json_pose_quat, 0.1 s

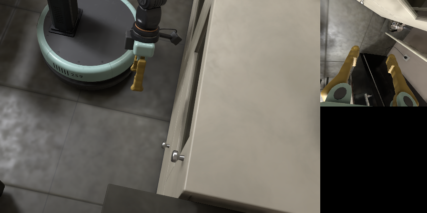R 256 -424 644, 0 -42 -91, 18 -89 41, 69. Camera 307 -927 1549, 2 43 -90, 98 18 11
{"arm": {"position": [0.256, -0.424, 0.644], "rotation": [0.214, 0.973, 0.088, -0.022], "gripper": 0.069}}

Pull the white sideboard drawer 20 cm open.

{"arm": {"position": [0.298, -0.429, 0.666], "rotation": [0.237, 0.963, 0.077, 0.101], "gripper": 0.059}}
